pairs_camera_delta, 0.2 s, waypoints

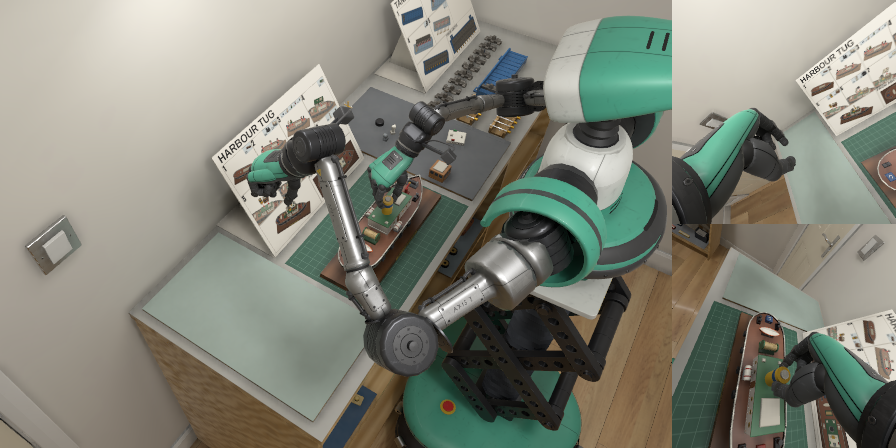R 122 -54 1372, 0 63 77, -83 44 -36, 11, tips 15 28 124, 15 62 125, 7 45 63, -10 43 56, -22 42 51. L -104 -53 1067, 1 63 77, 84 41 -35, 9, tips 15 -30 124, 15 -64 125, 6 -43 74, -10 -40 66, -22 -39 59. Base. Camera 1155, 0 -64 -77

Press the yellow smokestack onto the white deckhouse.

R: position x=+0 y=+6 z=+8 rotation rx=+0.3 ry=+0.4 rz=-0.3 grip=-11 thumb thumb_x=+4 thumb_y=+28 thumb_z=-10 index index_x=+5 index_y=-27 index_z=-11 middle middle_x=+0 middle_y=+0 middle_z=+0 ring ring_x=+0 ring_y=+0 ring_z=+0 little little_x=+0 little_y=+0 little_z=+0 | L: position x=-1 y=+0 z=+0 grip=+1 thumb thumb_x=+0 thumb_y=+0 thumb_z=+0 index index_x=+0 index_y=+0 index_z=+0 middle middle_x=+0 middle_y=+0 middle_z=+0 ring ring_x=+0 ring_y=+0 ring_z=-1 little little_x=+0 little_y=+0 little_z=+0 | base forward=+0 left=+0 turn_left=+0.0
